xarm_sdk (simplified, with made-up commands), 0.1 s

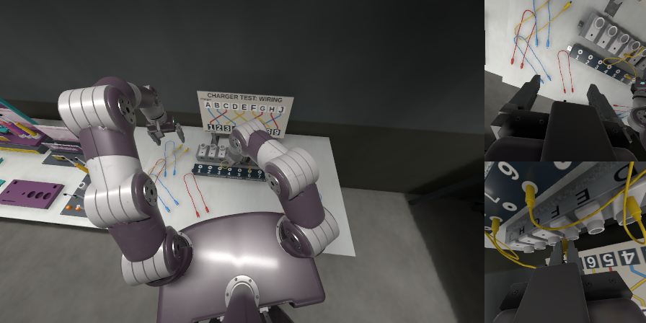R 535 -135 131, 53 -45 -72, 64 77 -1, 11. L 521 232 334, 0 0 -100, 0 -100 0, 94. Base. Camera 14 -9 905, 52 -8 -85, -15 -99 0
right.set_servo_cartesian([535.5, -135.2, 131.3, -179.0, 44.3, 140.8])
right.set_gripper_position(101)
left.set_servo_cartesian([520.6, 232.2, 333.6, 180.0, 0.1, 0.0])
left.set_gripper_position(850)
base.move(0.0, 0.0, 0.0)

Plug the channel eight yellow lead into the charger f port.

right.set_servo_cartesian([535.9, -136.9, 120.9, -179.4, 44.8, 140.5])
right.set_gripper_position(0)
left.set_servo_cartesian([519.4, 231.8, 334.5, 180.0, 0.1, 0.0])
